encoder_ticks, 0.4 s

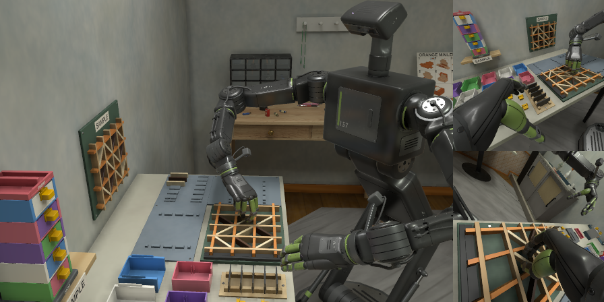R joints 78 44 -99 93 117 -49 -65, 447 -104 39, 2 5 -100, -12 99 5, 14, tips 15 33 124, 23 61 125, 7 61 126, -10 36 62, -21 39 53. L joints 58 51 -48 66 117 -76 -34, 534 271 146, -26 -46 -85, -70 70 -16, 96, tips 15 12 123, 21 -106 124, 4 -106 125, -13 -107 122, -28 -104 102. Torso joints 417. Base. Camera 1103 815 731, -50 -78 -38, -84 54 -2
2938,2544,923,3103,3377,1494,1310,14,15,33,124,23,61,125,7,61,126,-10,36,62,-21,39,53,2707,2627,1499,2796,3381,1182,1656,96,15,12,123,21,-106,124,4,-106,125,-13,-107,122,-28,-104,102,417,0,0,2048

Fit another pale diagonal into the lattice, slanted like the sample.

2950,2608,946,3125,3384,1473,1322,15,15,32,124,23,62,125,7,63,126,-10,37,63,-21,39,57,2707,2627,1499,2797,3381,1183,1657,96,15,12,123,21,-106,124,4,-106,125,-13,-107,122,-28,-104,102,417,0,0,2048
